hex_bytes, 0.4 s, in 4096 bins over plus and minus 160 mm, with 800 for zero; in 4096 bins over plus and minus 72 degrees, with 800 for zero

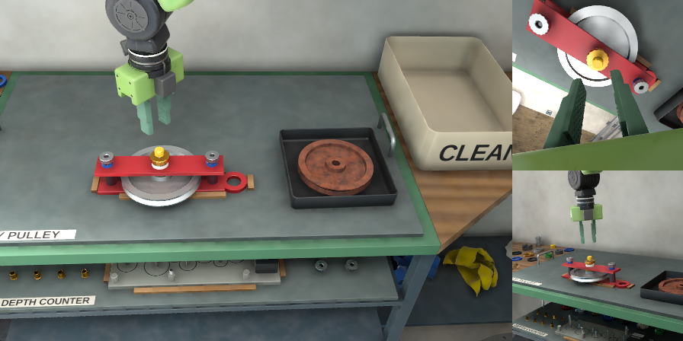R -156 613 760, 0 100 0, 63 0 78, 32. Camera 775, 3 68 73, 100 -4 0

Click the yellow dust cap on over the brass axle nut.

7FF8006E1800800800B25
